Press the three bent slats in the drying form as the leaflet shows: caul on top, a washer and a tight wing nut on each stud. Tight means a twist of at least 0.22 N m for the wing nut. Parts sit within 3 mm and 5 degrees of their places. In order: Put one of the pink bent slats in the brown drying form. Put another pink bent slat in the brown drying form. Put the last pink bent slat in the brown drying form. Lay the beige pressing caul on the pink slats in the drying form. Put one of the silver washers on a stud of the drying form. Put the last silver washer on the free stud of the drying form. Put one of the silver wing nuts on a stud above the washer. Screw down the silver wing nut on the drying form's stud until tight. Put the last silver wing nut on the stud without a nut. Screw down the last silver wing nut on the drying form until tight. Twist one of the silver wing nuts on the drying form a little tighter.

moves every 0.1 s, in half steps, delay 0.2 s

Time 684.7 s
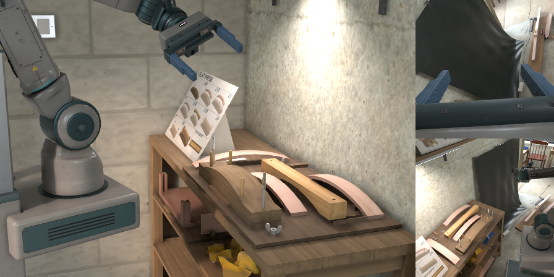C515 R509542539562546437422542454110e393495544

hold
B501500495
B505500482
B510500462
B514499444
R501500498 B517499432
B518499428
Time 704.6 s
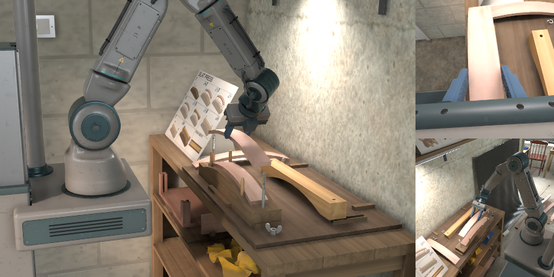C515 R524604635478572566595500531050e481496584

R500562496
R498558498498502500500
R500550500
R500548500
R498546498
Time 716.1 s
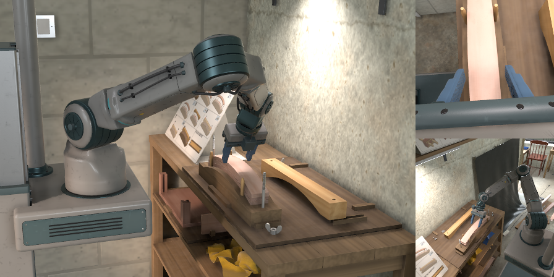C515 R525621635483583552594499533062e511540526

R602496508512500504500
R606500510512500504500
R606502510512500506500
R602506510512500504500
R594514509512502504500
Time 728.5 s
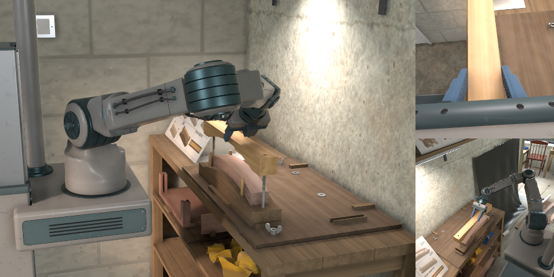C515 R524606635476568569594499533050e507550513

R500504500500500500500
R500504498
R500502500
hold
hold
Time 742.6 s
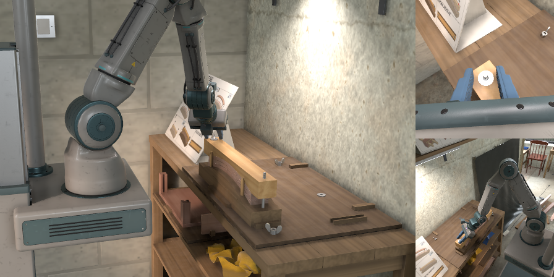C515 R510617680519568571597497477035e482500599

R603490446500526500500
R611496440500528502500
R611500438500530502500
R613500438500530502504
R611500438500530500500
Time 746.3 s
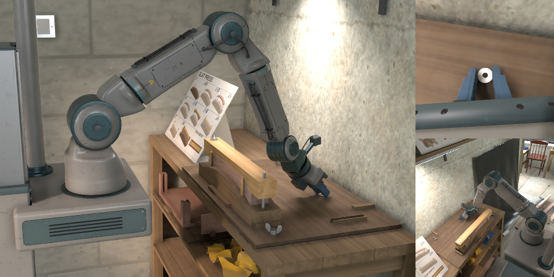C515 R589647638559569542558500419022e515530599

R500436500
R500424500
R500418498
R496418496
R490416490500498500500
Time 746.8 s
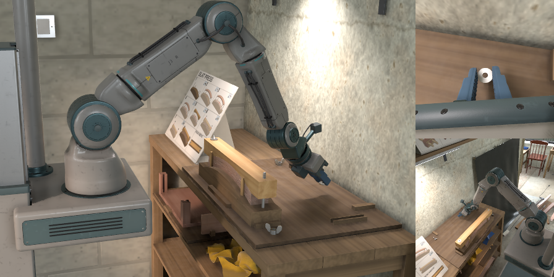C515 R589634638560569542557500418022e508520595

R482416480500496500500
R467422465500494502500
R453434451500492502500e455450415
R439454437500490500500e453454413
R427472427500488500500e451462419
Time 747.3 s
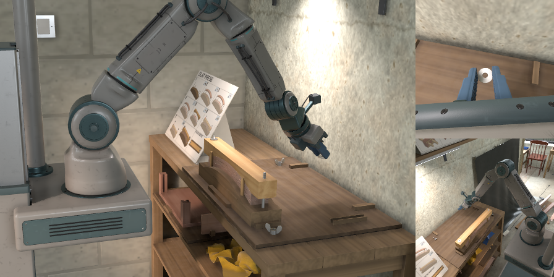C515 R586616634559569543559500419022e500509584

R421488421502488500500
R417498419502486502500
R415502417500486502500
R417504417500486502500
R419504421500486500500
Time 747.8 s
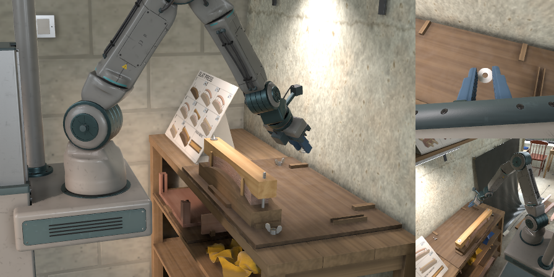C515 R568609616555569548566500425022e487499566

R423504423500488500500
R429506429500488502500
R435508437500490502500
R453512453500492502500
R470514470500494500500
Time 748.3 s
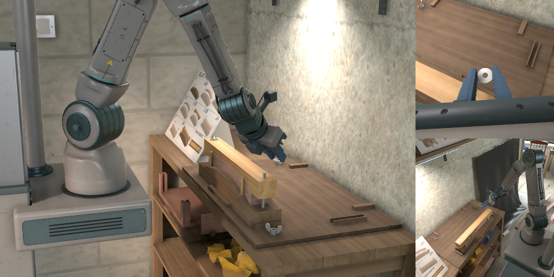C515 R548609596549569553574499433022e475494559

R486512486
hold
hold
hold
hold
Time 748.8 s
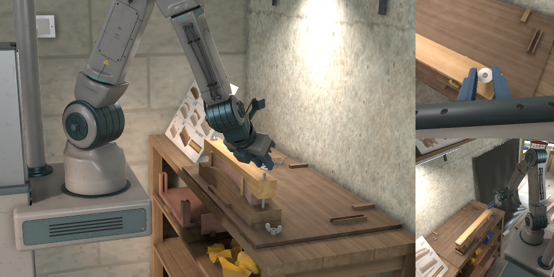C515 R541612589546569556577500436022e473494556

R500502500502502498500
R498506500504504494500
R498510498504504494500
R498512498
R500510500
R500510502
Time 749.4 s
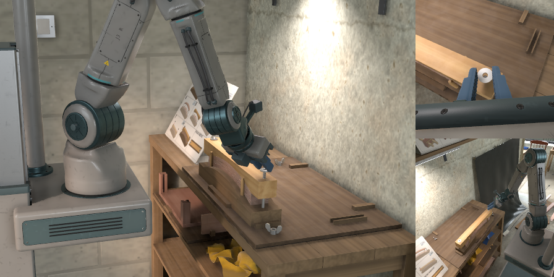C515 R541613589550566556576499434022e474494555

R500512500
R500516500
R502514500
R500510500
R500510502
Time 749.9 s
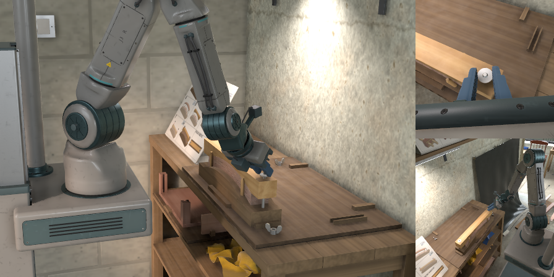C515 R541616589550566556576499435022e477496553

R500508502500500500514
R500502500500500500513
hold
hold
hold
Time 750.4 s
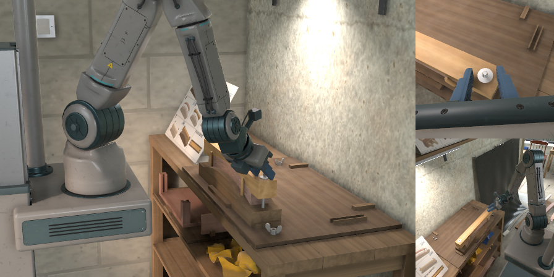C515 R541618589550566556576499434035e479497552

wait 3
R500498500
R502484498500498500500
R504468494498496500507
R510466476496486502500
R515476456494476506510
R521494436492470508500
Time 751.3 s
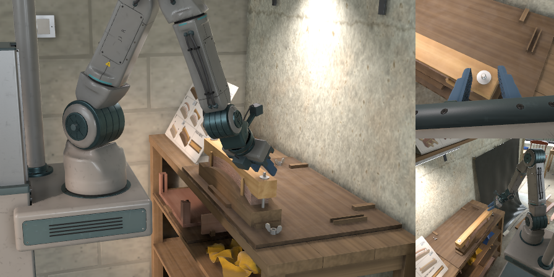C515 R541614588549567556577498436042e477496553

R519510432490468508504
R513536446490474508500
R511558462492480506500
R506574482
R502576492498496500500
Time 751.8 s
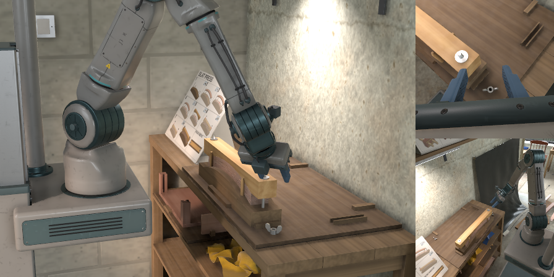C515 R546616574530573561590500456053e480498549

R498576500
R500572500
R500558502
R500540500
R498520500
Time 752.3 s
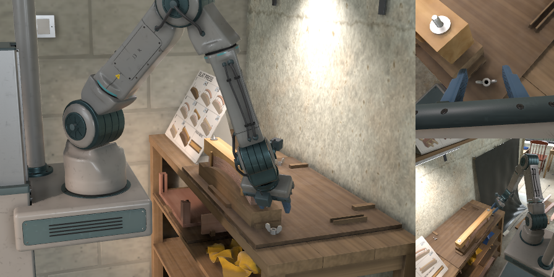C515 R546634573528574561591500459053e493510539

hold
hold
hold
R502512500500502500500
R502524500
R502530500
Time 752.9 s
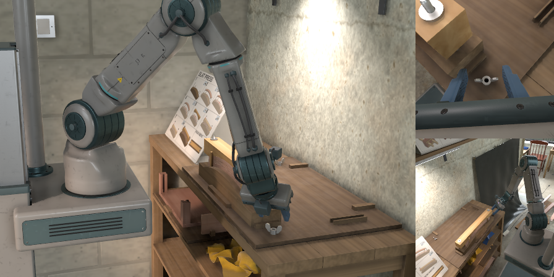C515 R546638573528574561591500459053e496514537

R500524500
R500514500
hold
hold
R500500500500500500460
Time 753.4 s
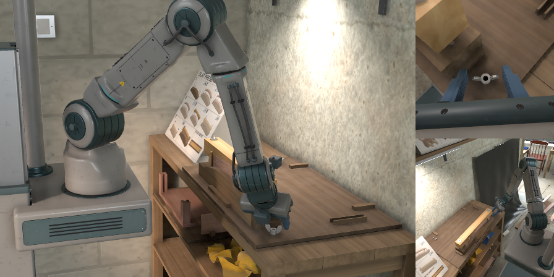C515 R546644573528574561591500458053e499518534

R500500500500500500460
R500500500500500500460
hold
R500496500
R500480500
R500462500
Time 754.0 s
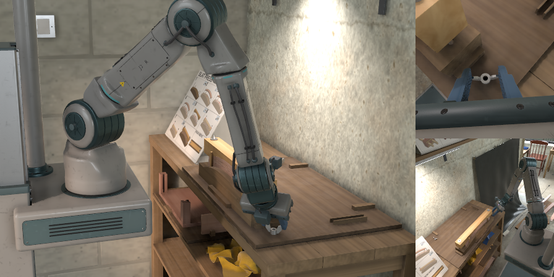C515 R546644573528574561591500458041e499518534

R500440502
R500428502
R500420500
R498418500
R498416506
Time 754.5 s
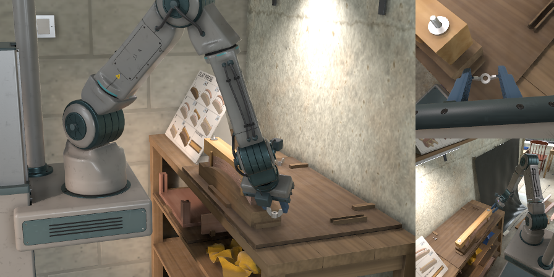C515 R547631573529574561591499458041e493510539

R498414512
R494414526
R489420542
R481448564
R479480576
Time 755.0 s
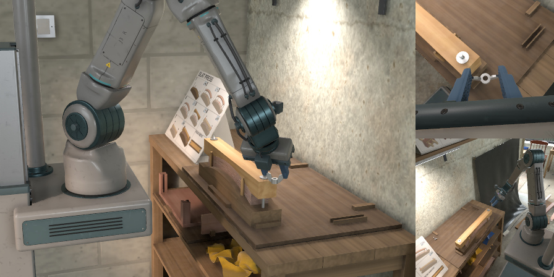C515 R545610576528574561591500458041e479497551

R483506562
R491514538
R494512516
hold
hold
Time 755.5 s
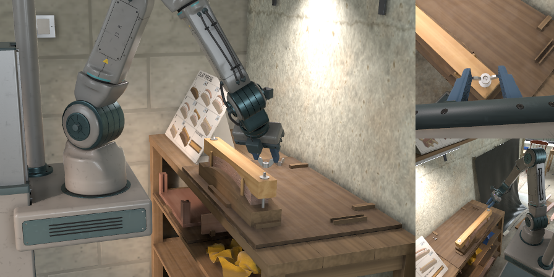C515 R541607590528574561591500458041e473493559

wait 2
R500504498
R500510496
R500512496
R500512498
R498510500
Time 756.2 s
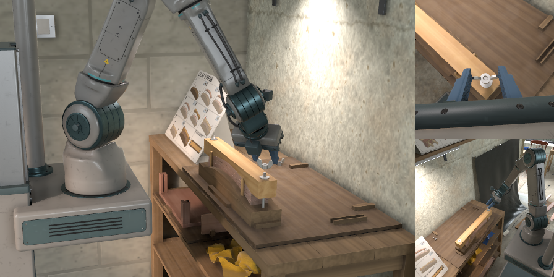C515 R541609590528574561591500458041e474494558

R498510500e506506488
R500510500
R500512500
R500510500
hold
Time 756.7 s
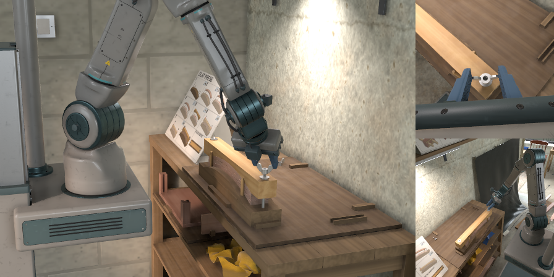C515 R541611590528574561591500458041e476495556

hold
R500500498500502500514
R500500498500502500513
hold
R500500500
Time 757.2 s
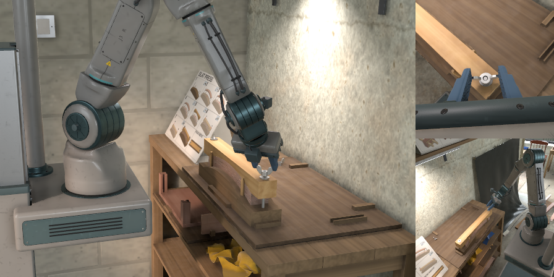C515 R541612590528574561591500458041e477495555

R502502504
R506502520
R509504534
R495502536
R478500522500498500500
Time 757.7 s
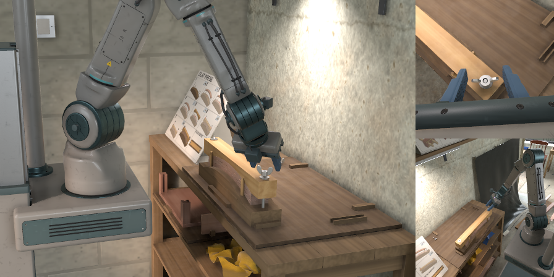C515 R542613592529574561591500458054e477496556

R480498496500496500500
R492500472500494500500
R493502458500494500500
R483502458500494500500
R469502466500494500500
